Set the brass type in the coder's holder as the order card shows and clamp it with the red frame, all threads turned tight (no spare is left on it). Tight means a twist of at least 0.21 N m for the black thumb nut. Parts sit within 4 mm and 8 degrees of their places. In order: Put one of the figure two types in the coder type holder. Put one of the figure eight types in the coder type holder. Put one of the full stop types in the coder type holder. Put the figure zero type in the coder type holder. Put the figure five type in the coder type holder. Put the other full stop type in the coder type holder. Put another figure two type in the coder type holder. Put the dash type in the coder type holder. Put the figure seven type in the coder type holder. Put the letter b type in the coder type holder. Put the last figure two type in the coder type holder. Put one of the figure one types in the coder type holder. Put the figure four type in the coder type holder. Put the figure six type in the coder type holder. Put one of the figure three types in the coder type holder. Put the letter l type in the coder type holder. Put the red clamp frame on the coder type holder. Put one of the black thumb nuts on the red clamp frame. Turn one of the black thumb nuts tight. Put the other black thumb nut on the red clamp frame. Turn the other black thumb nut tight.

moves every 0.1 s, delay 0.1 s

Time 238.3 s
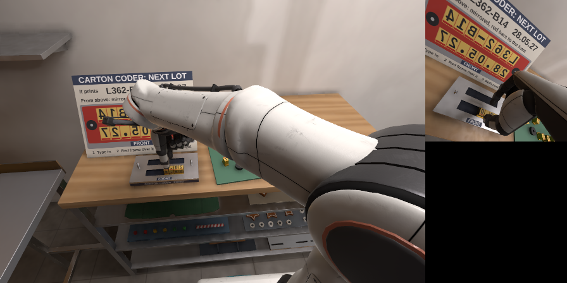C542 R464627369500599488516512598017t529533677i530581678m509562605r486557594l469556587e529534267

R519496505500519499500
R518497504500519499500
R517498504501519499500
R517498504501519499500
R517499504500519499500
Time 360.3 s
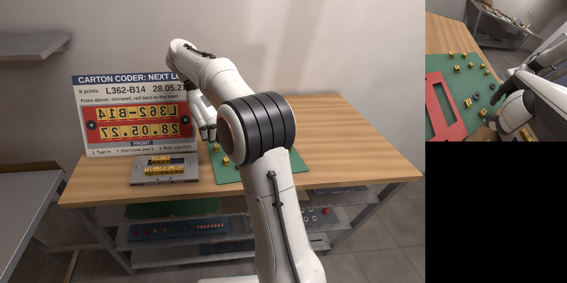C543 R499627391501600507559506420018t529533677i530581678m509562605r486557594l469556587e512553314

R499506499498517502500
R500505498499514502500
R500503498499510502500
hold
R501500499
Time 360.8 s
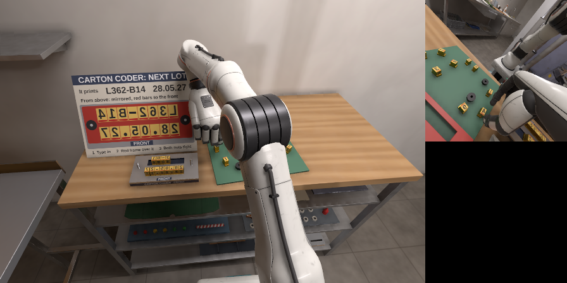C543 R498630390499600504533504406018t529533677i530581678m509562605r486557594l469556587e514557319

R501499499500500500500
hold
hold
R503504500501501500500
R505509502501502500500
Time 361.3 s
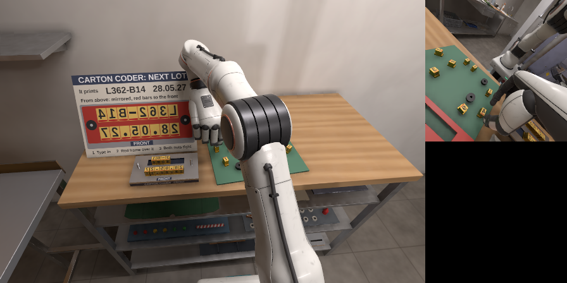C543 R498630390499600503532503405018t529533677i530581678m509562605r486557594l469556587e514557320

R504513501501502500500
R502515500
R501513498
R502511497
R501505498
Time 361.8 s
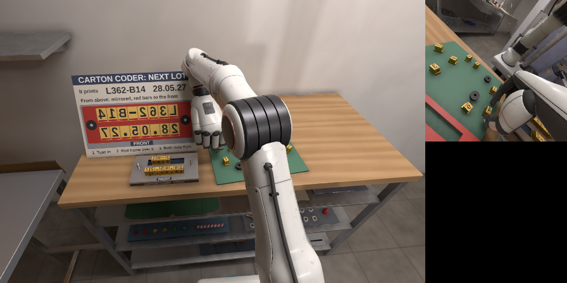C543 R499637391500600504530504405018t529533677i530581678m509562605r486557594l469556587e514558320

R501501499500500501500
hold
hold
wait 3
R502498498
hold
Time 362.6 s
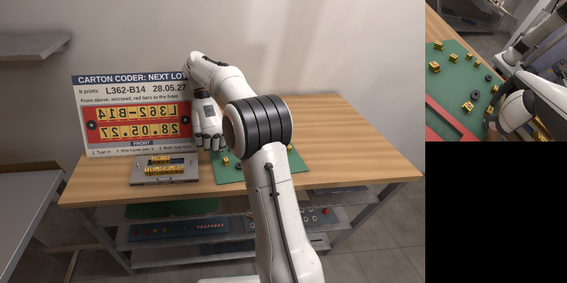C543 R499639391499600504530505405018t529533677i530581678m509562605r486557594l469556587e514558320

R501499499
hold
hold
Rt500506500i500489496
hold
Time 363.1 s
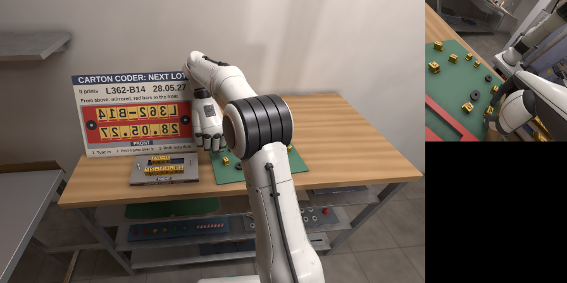C543 R499639390499600504530505405017t529533677i530581678m509562605r486557594l469556587e515558320

hold
Rt500507499i500495498
Rt500509498i499492496
Rt500512498i499489495
Rt500513497i499487494
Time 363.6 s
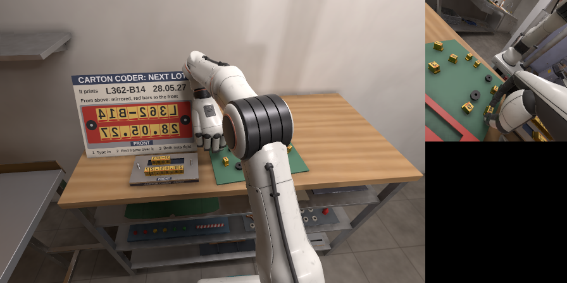C543 R499639390499600504530505405010t528537677i530573675m509562605r486557594l469556587e515558320

Rt501513497i499487494
Rt503513498i498487494
hold
hold
R501488499
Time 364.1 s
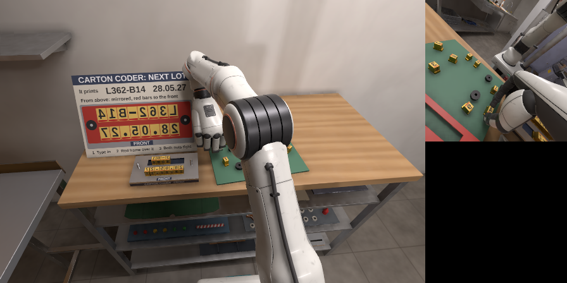C543 R499639390499600504530505405010t529536678i528572675m509562605r486557594l469556587e515558320

R500477499500499500500
R496471498501495500500
R492472497501489500500
R489480496500485500500
R487489496500482500500
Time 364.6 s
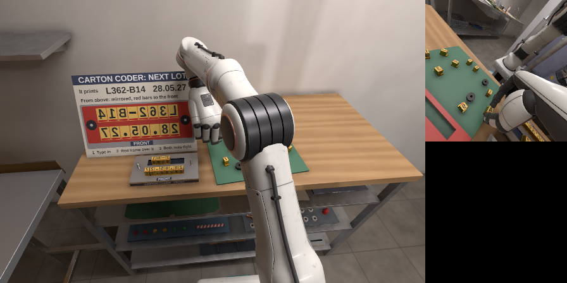C543 R496626390498600505544506410010t530536678i528572675m509562605r486557594l469556587e513555317

R486495496501481500500
R487495496501482500500
R487495496501481501500
R488497497501481501500
R488497497501482501500
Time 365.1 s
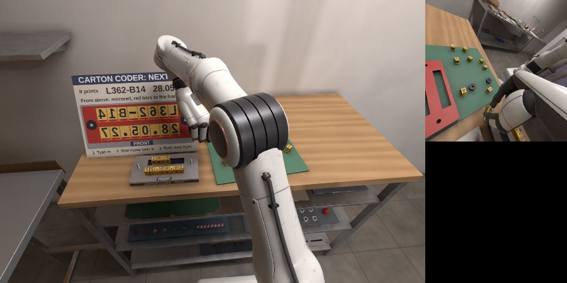C543 R488624388495600505573508432010t530536678i528572675m509562605r486557594l469556587e509552311

R489497496501482501500
R489497496501481501500
R489497496501481501500
R488497497501482501500
R489497497501482501500
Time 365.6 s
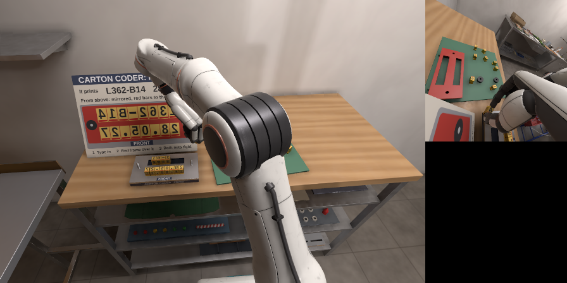C543 R482623387492600504591509459010t530536678i528572675m509562605r486557594l469556587e507549305

R490498497501482501500
R490498497501482501500
R490498497500481501500
R490498497500481501500
R491498497501482501500
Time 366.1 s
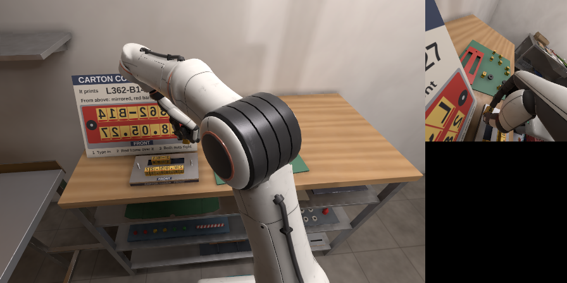C543 R475623386489599501599511493010t530536678i528572675m509562605r486557594l469556587e507546299

R490498497501482501500
R491498497500482502500
R491498497500481502500
R490498497501481501500
R490499497501482501500
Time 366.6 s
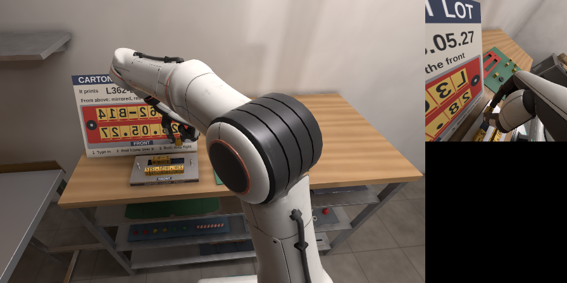C543 R469623385488599496595512529010t530536678i528572675m509562605r486557594l469556587e510542292

R490499498500482501500
R490499498500482502500
R489500497500481502500
R490499497500482501500
R489500497500482501500
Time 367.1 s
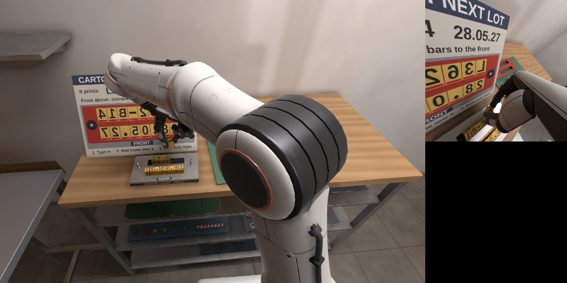C542 R463623384489599492578514561010t530536678i528572675m509562605r486557594l469556587e512540287

R489500497500482502500
R489500497500481502500
R489500497499481501500
R488501497499482501500
R488501497500482502500
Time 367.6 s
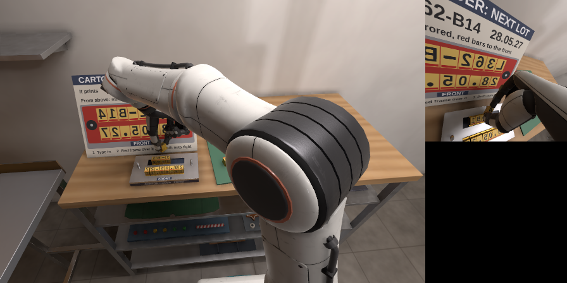C542 R456624382492599486552516584010t530536678i528572675m509562605r486557594l469556587e515538283

R487502497500482502500
R487501497499482501500
R487502497499482501500
R487502497499482501500
R487502497499482501500
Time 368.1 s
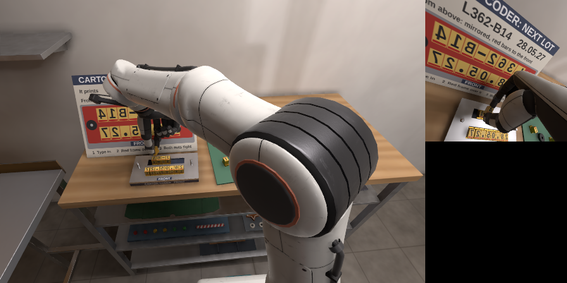C542 R449626381497598482519518597010t530536678i528572675m509562605r486557594l469556587e516538282

R487503497499482502500
R489503498499486502500
R493501498500491501500
R497500499500495501500
hold
